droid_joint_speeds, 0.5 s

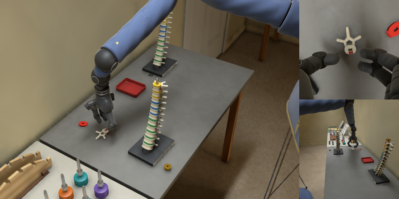R joints 105 15 -133 76 -55 23 -157, 919 -118 54, 0 0 -100, 64 -76 0, 37, tips 0 -30 158, 15 29 160, -15 29 160. Torso joints 617. Base. Camera 597 1093 1183, 8 -78 -62, -99 -11 0

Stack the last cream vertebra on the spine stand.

[-0.01, -0.01, -0.01, -0.02, 0.01, 0.00, -0.04, 0.76, 0.000, 0.000, 0.000, 0.000, 0.000, 0.000, 0.000, 0.000, 0.000, 0.000, 0.000, 0.000, 0.000]
